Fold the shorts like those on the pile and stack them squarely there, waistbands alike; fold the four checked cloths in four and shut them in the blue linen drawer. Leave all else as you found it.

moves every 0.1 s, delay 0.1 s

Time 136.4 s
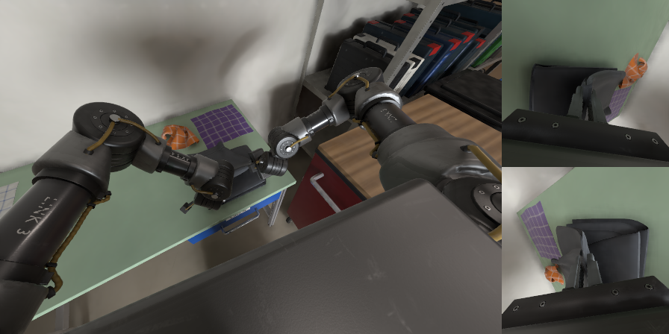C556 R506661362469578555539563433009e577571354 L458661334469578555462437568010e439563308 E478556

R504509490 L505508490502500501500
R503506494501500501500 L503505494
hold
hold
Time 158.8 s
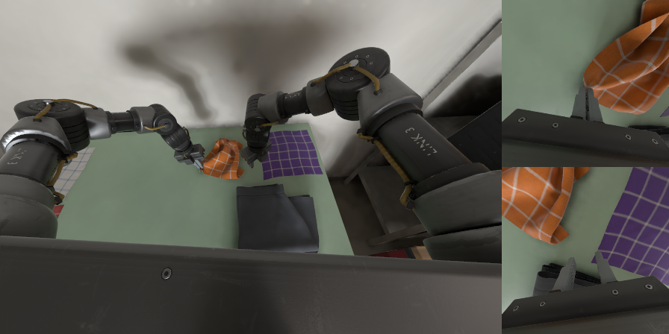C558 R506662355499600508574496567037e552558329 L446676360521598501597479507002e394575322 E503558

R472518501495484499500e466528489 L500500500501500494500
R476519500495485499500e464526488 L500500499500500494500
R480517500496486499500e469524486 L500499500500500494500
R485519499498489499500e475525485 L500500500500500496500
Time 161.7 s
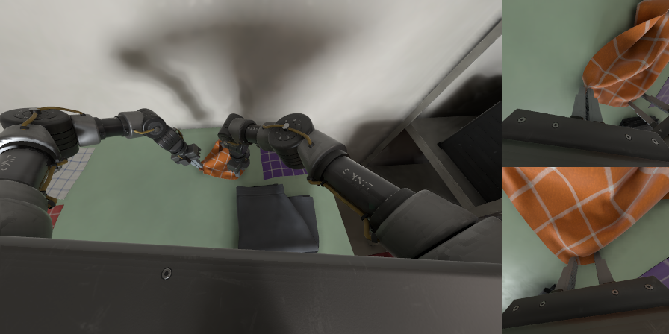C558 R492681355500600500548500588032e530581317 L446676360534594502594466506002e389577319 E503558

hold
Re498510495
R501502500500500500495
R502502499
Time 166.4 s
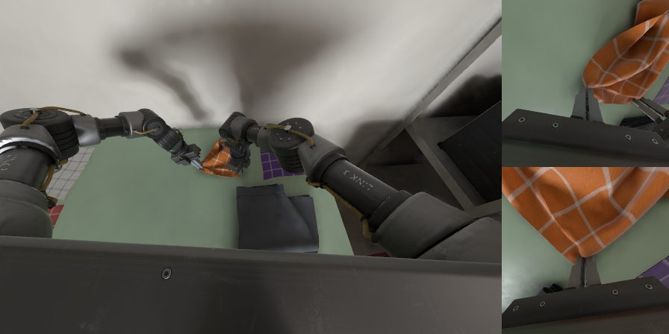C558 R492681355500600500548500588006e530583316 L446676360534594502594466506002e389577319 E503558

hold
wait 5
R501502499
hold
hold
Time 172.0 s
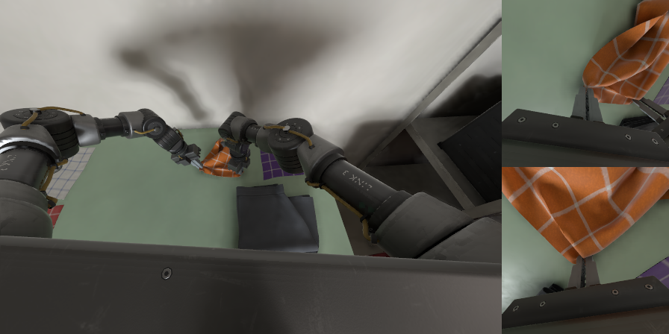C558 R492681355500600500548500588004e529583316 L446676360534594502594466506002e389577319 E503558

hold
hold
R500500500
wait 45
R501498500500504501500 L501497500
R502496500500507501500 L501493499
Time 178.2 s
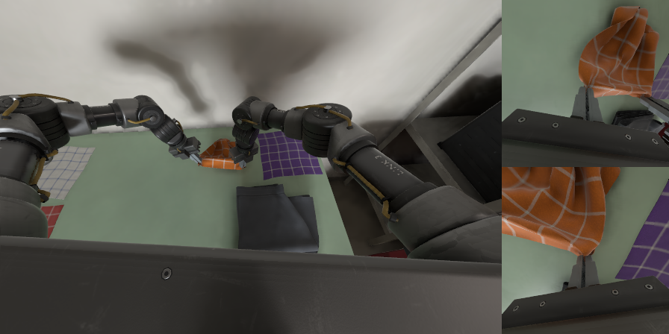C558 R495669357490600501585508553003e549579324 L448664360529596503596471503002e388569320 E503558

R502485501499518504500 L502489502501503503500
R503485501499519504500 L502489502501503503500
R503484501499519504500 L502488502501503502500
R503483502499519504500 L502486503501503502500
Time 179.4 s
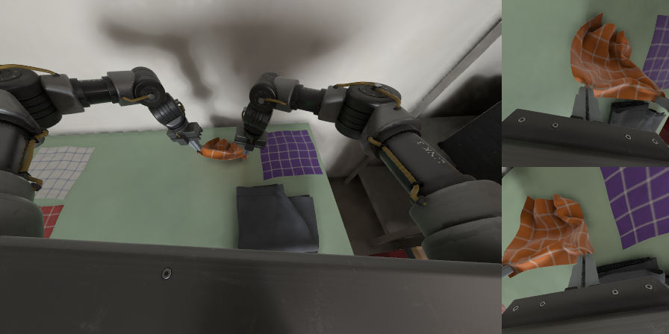C558 R499646358480598510597521491003e568568329 L451645363522597506597479490002e391557324 E503558

R507466496502503500500e510462503 L509466504502504500500
R508467496502504500500 L509466503503503500500
R509469496502504499500e509467500 L509468502502503499500
R508470496502504499500e507468499 L509470501502503500500
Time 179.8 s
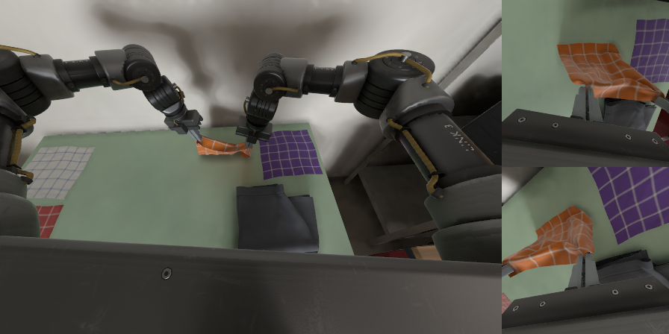C558 R503631357481597515597521485003e573551330 L455630365522597508596479484002e392547324 E503558

R507472496502503499500e506468498 L509472501502503500500
R507474496501503500500e507470497 L508474501502503500500
R508476496501503500500e506471496 L508475500501503499500
R508476496501503500500 L509476500501503499500
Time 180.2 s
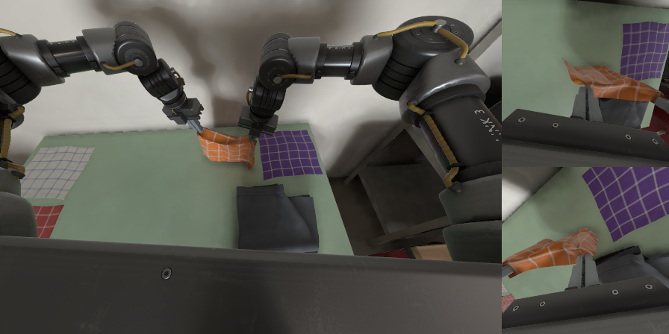C558 R505622355482597518596521482003e575542330 L458621365523597510596479480002e393543324 E503558

R507477495501502499500 L508477500501502500500
R507478496501502499500e505477495 L508479500501502500500
R507480496501502500500e504474494 L508480500502502500500
R507481496501502500500e504476494 L507482499502502500500
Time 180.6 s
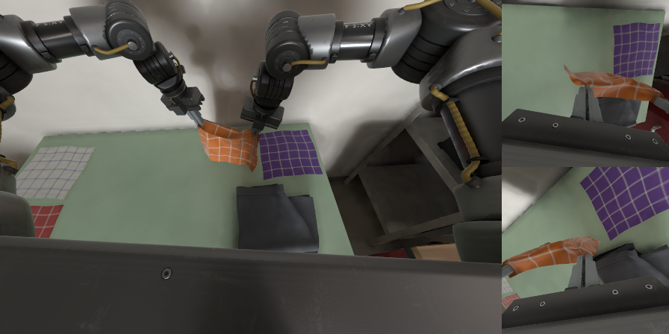C558 R508612354484597520596521479003e577532328 L461612365524597510595479476002e394537324 E503558

R506483496501502500500 L507482499501502500500
R505485496501502499500 L506484499501502499500e504484498
R503491498 L504491500e502488498
L501496500
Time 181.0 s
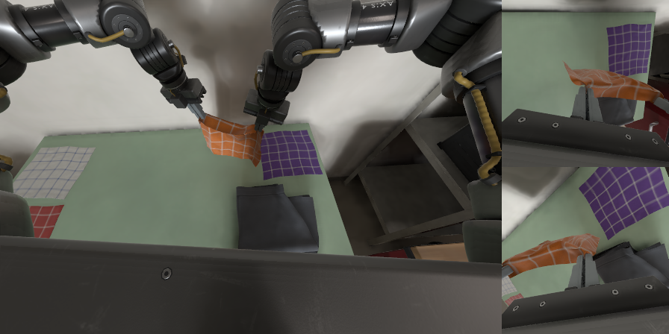C558 R511606352484596522595521477003e579525326 L464605365525596512594479474002e396533324 E503558

hold
hold
hold
hold
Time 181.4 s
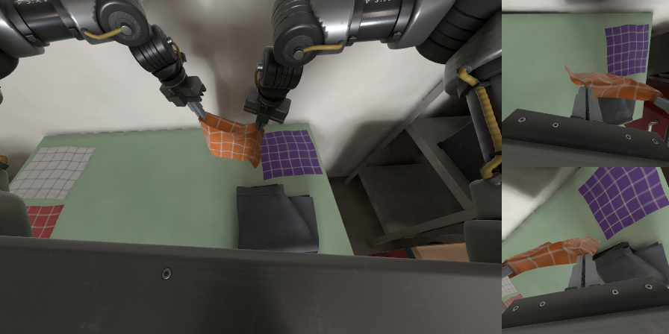C558 R511605352485596522595520476003e579524326 L464604365525596512594479473002e396531324 E503558

hold
hold
hold
hold
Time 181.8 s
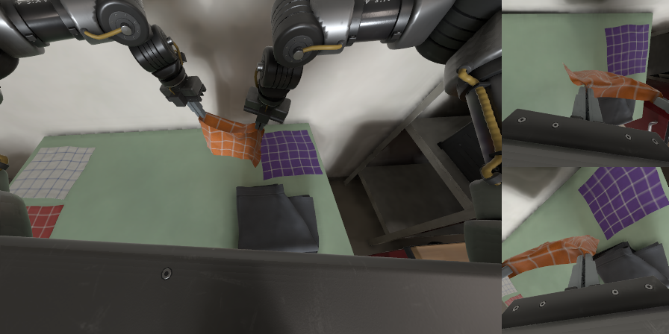C558 R511605352485596522595520476003e579524326 L464604365525596512594479473002e396531324 E503558

hold
hold
B500500507
B500500522
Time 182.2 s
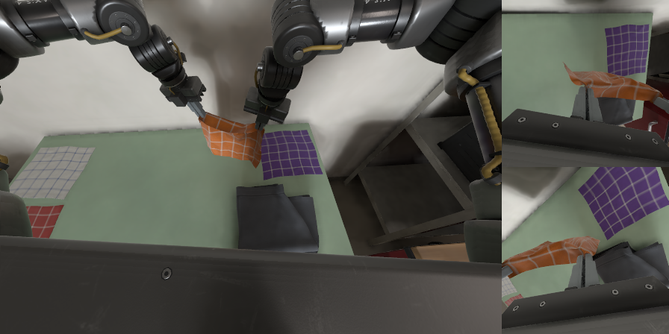C558 R511605352485596522595520476003e579524326 L464604365525596512594479473002e396531324 E503558

B500500540
R497500499 L497500499500500500500 B500500554
R495499499 L495500499 B500500563
B500500566
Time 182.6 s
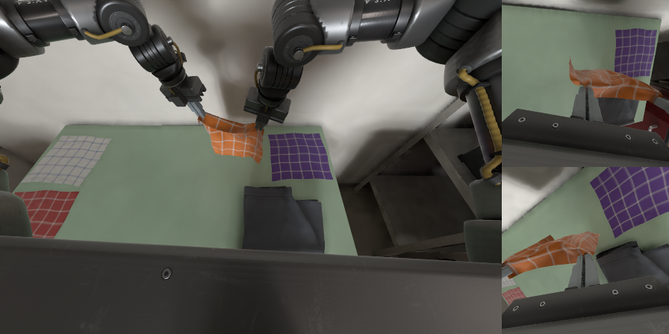C558 R511605352485596522595521476003e579524326 L464604365525596512594479473002e395531324 E503558

B500500564
B500500555
B500500542
R503500500 L503500500 B500500525
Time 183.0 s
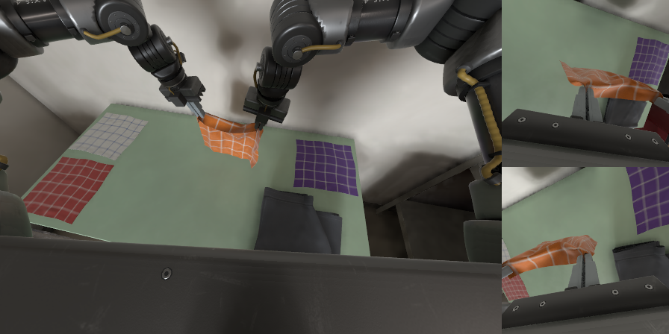C558 R511605352485596522595520476003e579524326 L464604365525596512594479473002e396531324 E503558

hold
L504500501
R503500500500500501500
hold
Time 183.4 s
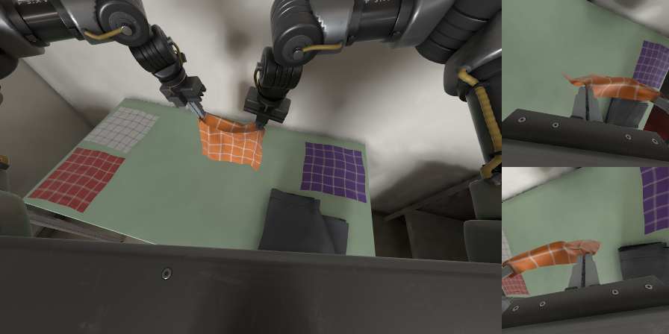C558 R511605352485596522595520476003e579524326 L464604365525596512594479473002e396531324 E503558

hold
hold
hold
hold
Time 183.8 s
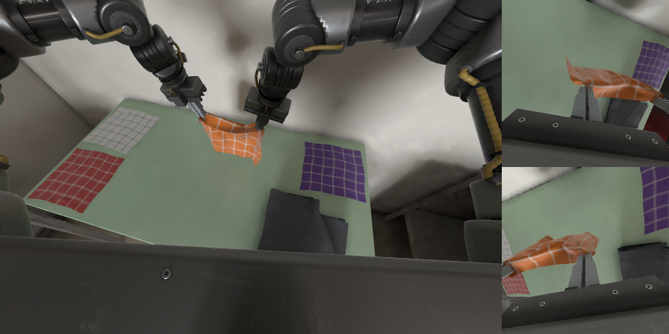C558 R511605352484596522595521476003e580524326 L464604365525596512594479473002e396531324 E503558

hold
hold
hold
hold
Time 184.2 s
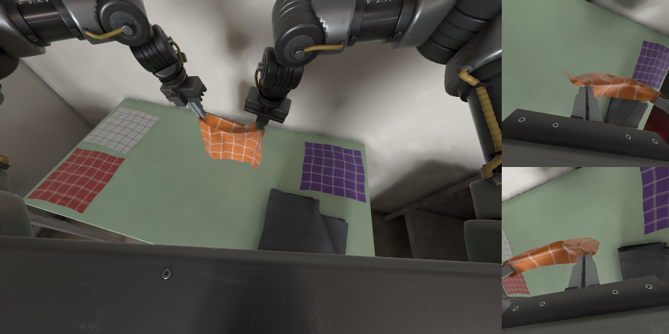C558 R511605352484596522595521476003e580524326 L464604365525596512594479473002e396531324 E503558

hold
hold
hold
hold
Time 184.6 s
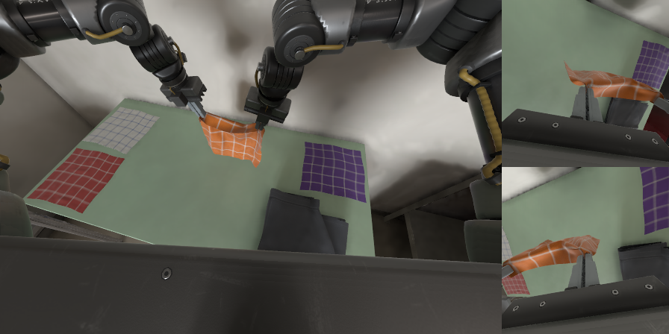C558 R511605352484596522595521476003e580524326 L464604365525596512594479473002e396531324 E503558

hold
hold
hold
hold
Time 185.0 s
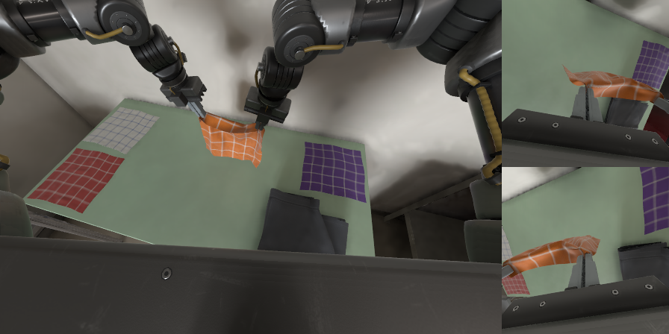C558 R511605352484596522595521476003e580524326 L464604365525596512594479473002e396531324 E503558

hold
hold
hold
hold
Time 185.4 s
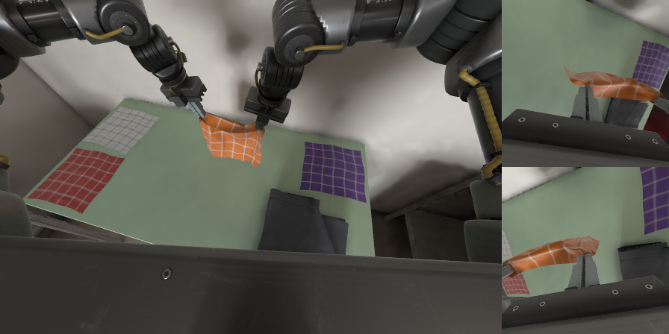C558 R511605352484596522595521476003e580524326 L464604365525596512594479473002e396531324 E503558

hold
hold
hold
hold
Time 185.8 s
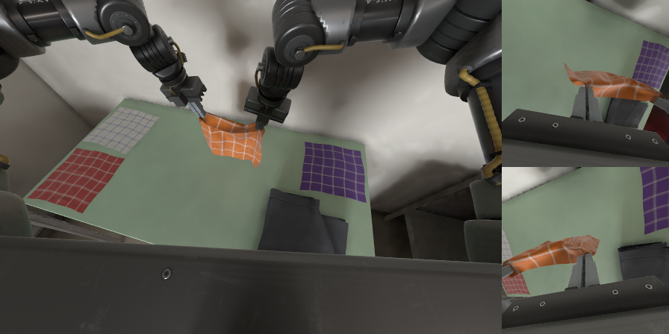C558 R511605352484596522595521476003e580524326 L464604365525596512594479473002e396531324 E503558

hold
hold
hold
hold
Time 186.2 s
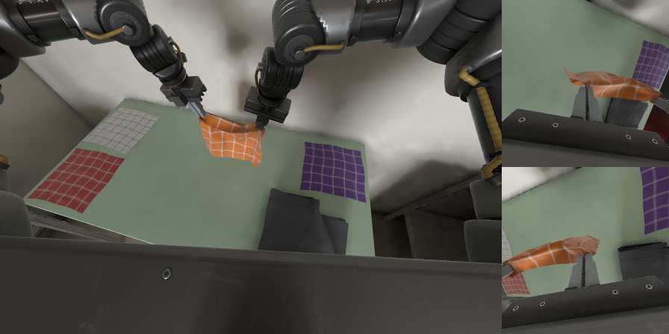C558 R511605352484596522595521476003e580524326 L464604365525596512594479473002e396531324 E503558

hold
hold
hold
hold
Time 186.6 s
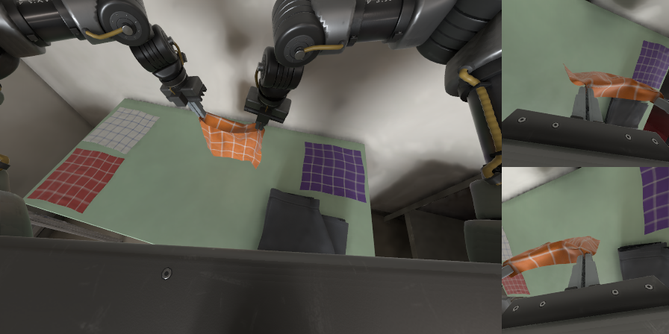C558 R511605352484596522595521476003e580524326 L464604365525596512594479473002e396531324 E503558

hold
hold
hold
hold
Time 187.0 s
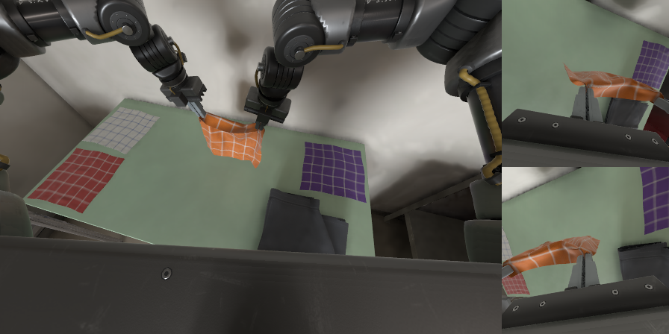C558 R511605352484596522595521476003e580524326 L464604365525596512594479473002e396531324 E503558

hold
hold
hold
hold
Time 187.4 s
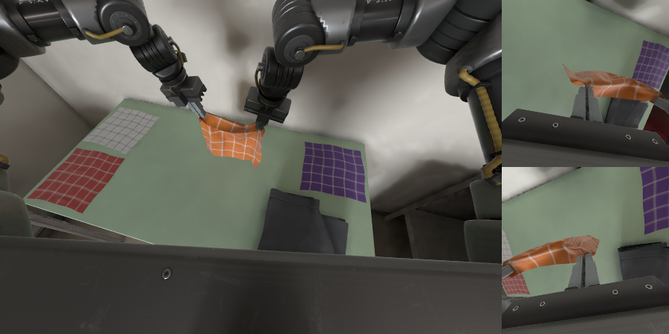C558 R511605352484596522595521476003e580524326 L464604365525596512594479473002e396531324 E503558

hold
hold
R500500507501500500500 L500500508501500500500
R501500515 L500500516
R501500521502500499500 L500501521502500500500
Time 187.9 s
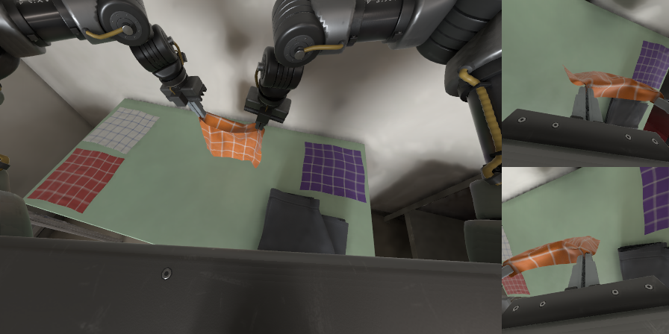C558 R511605354484596523595521476003e580525326 L464604367525596512594479473002e397531325 E503558

R502501523502500499500 L500501522502500499500
R502501523503501499500 L500502523503500499500
R502501523 L500502523
R502501523503500499500 L502503524503499500500
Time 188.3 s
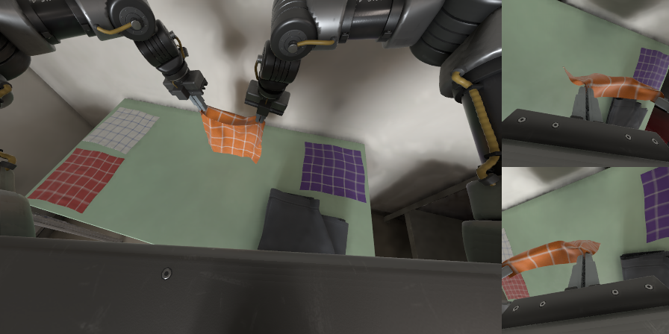C558 R512605362486596525595520476003e578525326 L464605374526596514594479472002e399532326 E503558

R503502524503500499500 L503503525503499499500
R504503525503500500500 L504504525503500499500
R505504525503501500500 L504505525503500499500
R507509526 L505509526
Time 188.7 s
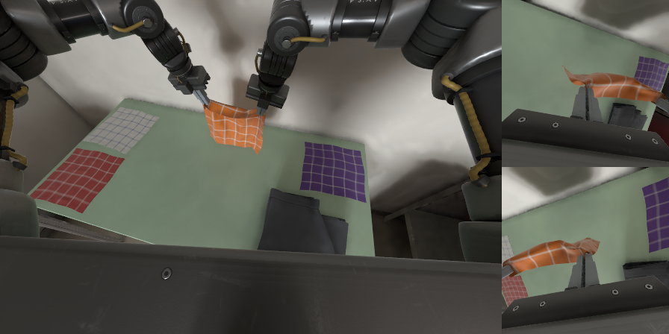C558 R513606371487595528595520477003e576527327 L465606384527595517594479472002e404533328 E503558

R507514525 L507514526
R507519522 L506519522
R505521515 L504521515
R501521500499500500500 L500521500499500501500
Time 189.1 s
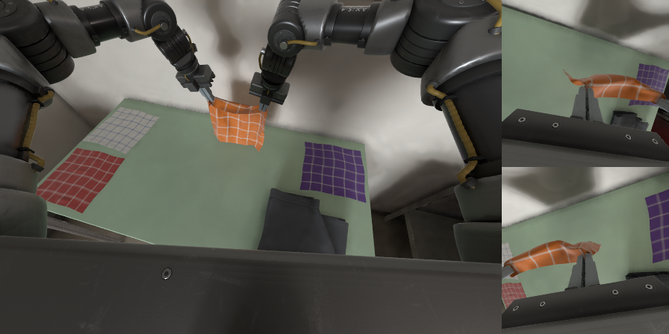C558 R515611381487595530595520477003e574531328 L467611394527594519593479472002e412537332 E503558

R495518485 L496518485498500501500
R491516471498499501500 L492516471498500501500
R490516464497499501500e505507501 L490516464497500501500
R491518464497500501500e504507501 L490518464497500501500
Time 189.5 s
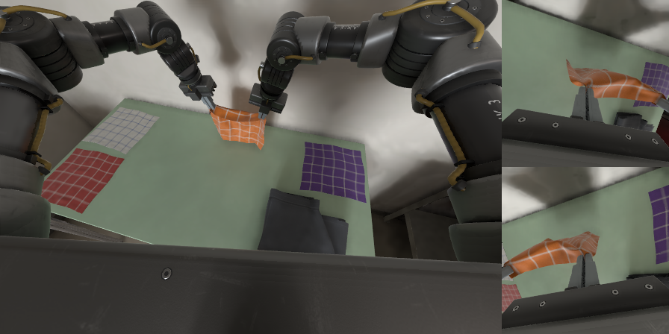C558 R514619377486595528595520477003e575536329 L466619390526595517594479472002e410541332 E503558

R492520468497500501500 L491521468496501500500
R493522471497500501500 L492523471496501500500
R492524472496499501500 L493523472496500501500
R492525472 L493524472497500501500e486509494
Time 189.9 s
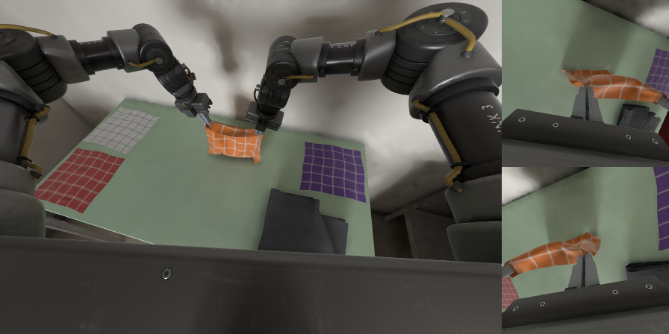C558 R510628363485596524595521476003e576542330 L462628376525596512594479472002e400547328 E503558

R492524472497500500500 L493524472497500501500
R493524471497500500500 L492524472498500501500
R493523473497500500500 L492523473498500502500
R493526473497499500500 L492526473498501502500
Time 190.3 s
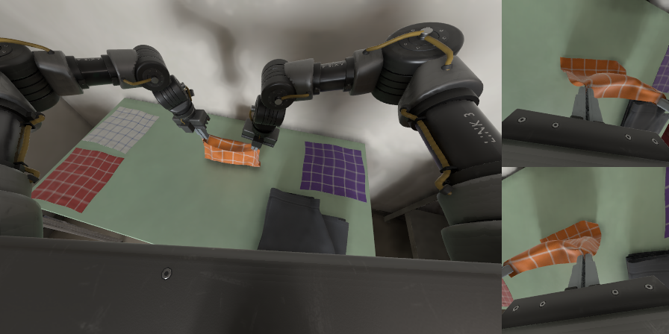C558 R508635353485597520595520475003e574546330 L460635367524597509594479473002e396549327 E503558

R493525474497499500500e491514501 L493525474498501502500
R493525474497500499500e489515500 L494525474498500501500e495508498
R493524475 L493524475498500501500e491514494
R493524475498500499500 L493524474498500501500
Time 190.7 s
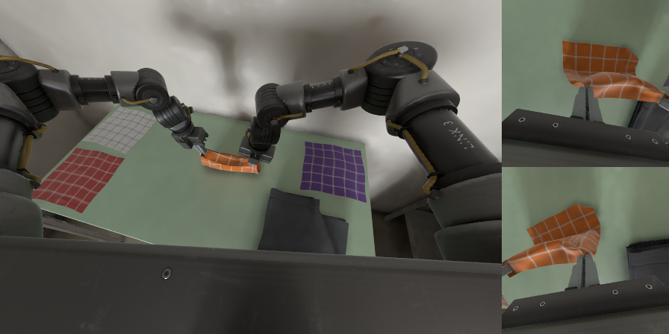C558 R505646343485598516595519475003e571553330 L457646356521597507594481473002e393555325 E503558

R494524476498499500500 L493524475498500502500
R494523476498500500500 L494522477498500502500
R495523477498500499500 L494523477498500502500
R494522477498500499500 L495522477
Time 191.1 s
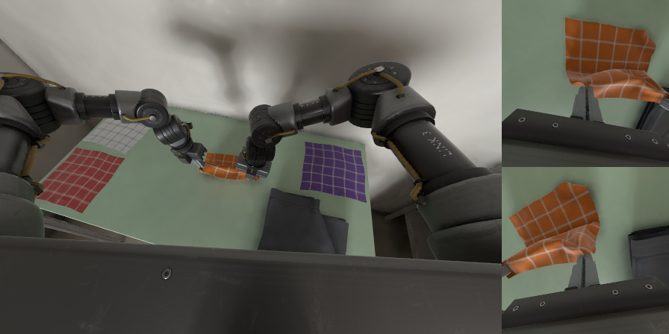C558 R502655333485598514595518475003e568561330 L454655346519598504595482473002e390561323 E503558

R494521478498500499500 L494521478499500502500
R494520479 L494520479
R495520480498500499500 L495520480499500502500
R496519481 L495520481
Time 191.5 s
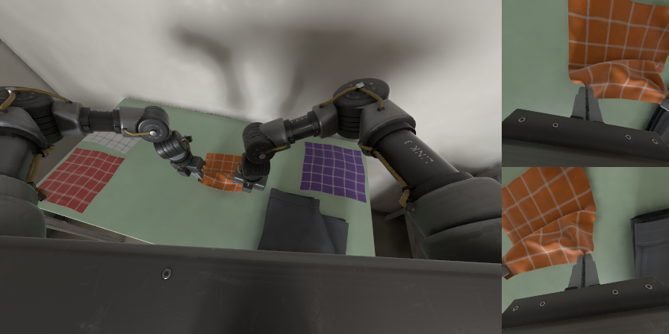C558 R500664325487598511595516474003e563569329 L452664338517598503595484473002e388567321 E503558

R496519482498500499500 L495518482499500501500
R495518483e489514495 L495518483499500502500
R495517484498500499500e488512495 L496517483499500502500
R496515484497499499500 L496516485498500503500
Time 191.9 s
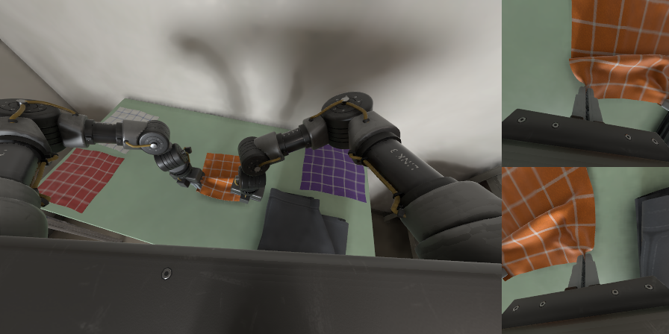C558 R498672317488599509596514474003e558577327 L450672330515599501595486474002e388573319 E503558

R496515485496499499500 L496515485498500503500
R497514486496500499500 L496514487498500503500
R497513487497500499500 L497512487498500502500
R498507492 L498507492
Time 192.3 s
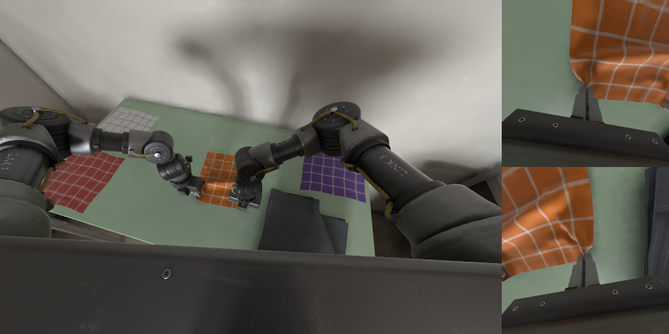C558 R496678312489599504596511474003e556580325 L448678325512599499596489474002e388576318 E503558

L500503497499500501500
R500500500
L501500500
hold
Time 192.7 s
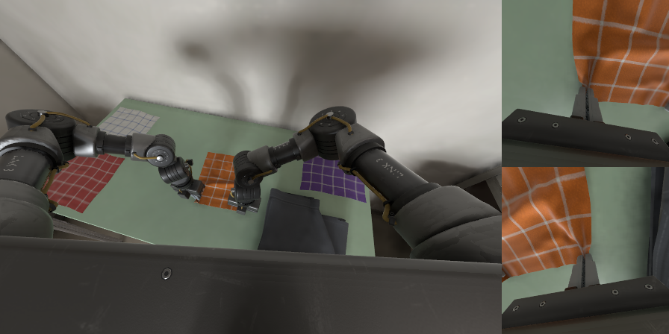C558 R496680310490599503596511474003e555582325 L448680323510599497596489474002e390578319 E503558

hold
R499500496499500499500 L498500496501500501500
R498501492499500498500 L498501492
R498502490499500498500 L497502490501500502500
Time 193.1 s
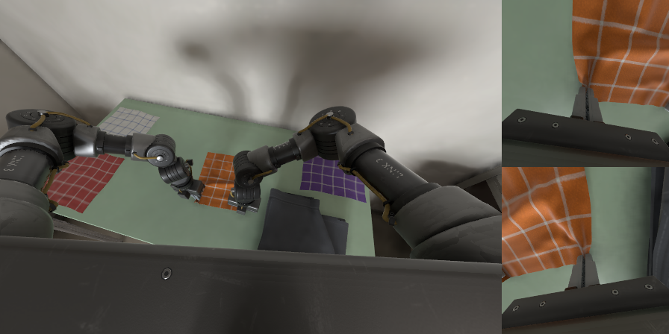C558 R496680309491600502596510474003e553582324 L448680322509600498596490474002e389578318 E503558

R498502490500500498500 L497502490
R498501492500500498500 L498501492501501502500
R499501493499500498500 L498501493500501502500
R500501495499500498500 L499501496500500502500
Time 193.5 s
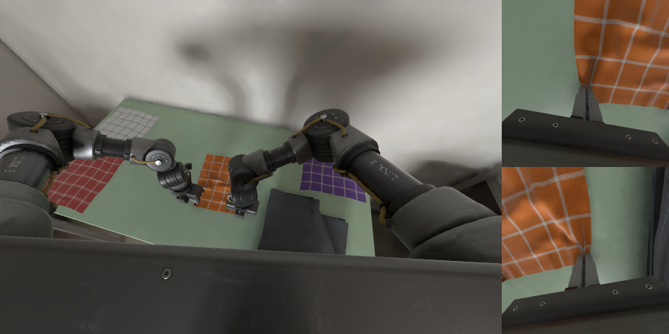C558 R495680306493600502596507474003e550583323 L447680319507600499596493473002e389579318 E503558

R500501497499500498506 L499501497500500502510
R501500499 L499500499501500501506
R501500499500500499510 L498500500500500501510
R502500499 L498500500
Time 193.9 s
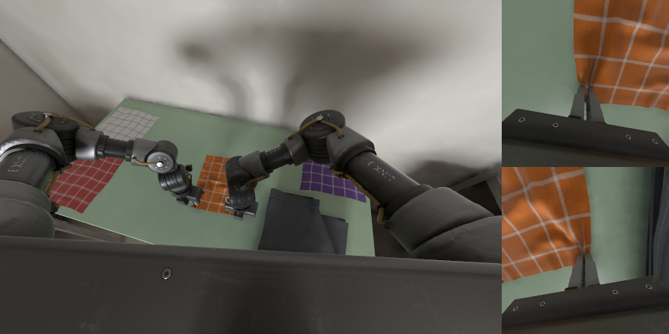C558 R495681304495600501596505474005e549584323 L446681318505600499596495473012e390579318 E503558

R502500499500500500505 L498500500500500501511
R504500499 L497500500e499496501
R504500499500500500505 L496500501500500500505
R504500498 L496500501500500500500
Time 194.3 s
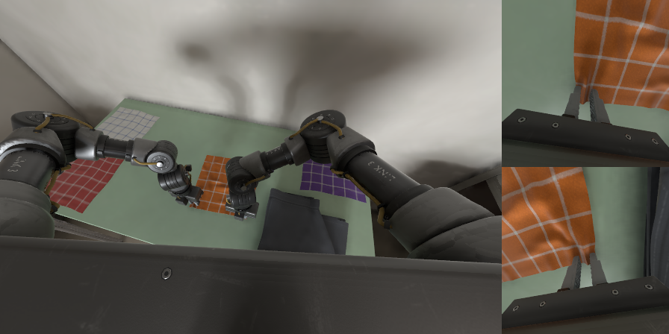C558 R496681304496600501596504474023e550584323 L445681318504600499596495473023e390578319 E503558

R504500498500500499506 L495500501500500500506
R504500498 L496500501
R504500499500500500504 L496500501500500501504
R504499499 L497499501
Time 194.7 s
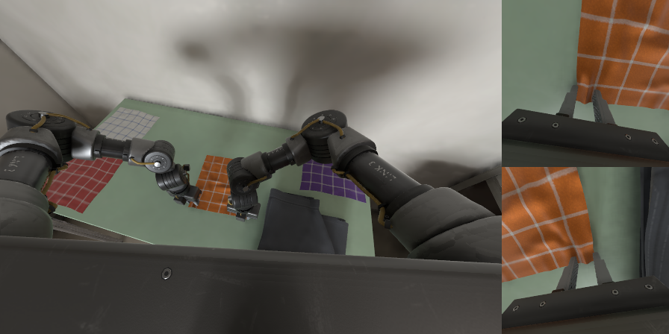C558 R498681303497600501596504474033e551584323 L443681318505600499596495473033e389578318 E503558

R504498499 L497498501
R504494500 L497493502500500499500
R505489501500500501500 L496489503
R505483502 L496483504500500498500
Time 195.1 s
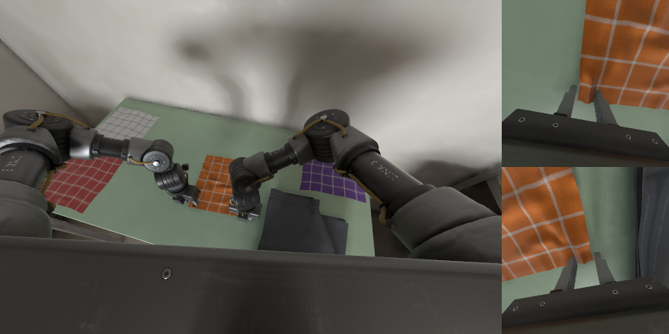C558 R499680303496600501596504474033e551583323 L442680319504600499596496473033e387577318 E503558

R505481503500501502504 L497481504500500498504
R505482503500502502500 L499482505500498498500
R505485504500504501500 L499485505499496499500
R504488504500509500500 L499488506499492500500
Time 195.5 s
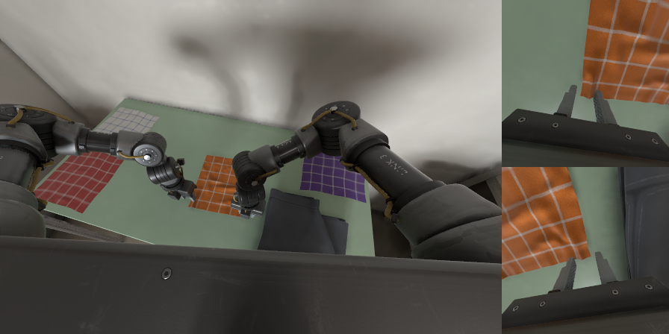C558 R501673304494600501596506472037e556579326 L441673320507600499596493474037e384572316 E503558

R504489505499513500500 L498489507499488500500
R504490506499515501500e507492503 L499490507499486500500
R505490508499516501505 L500490507499485500505
R505491508499516500500 L500490507499485500500
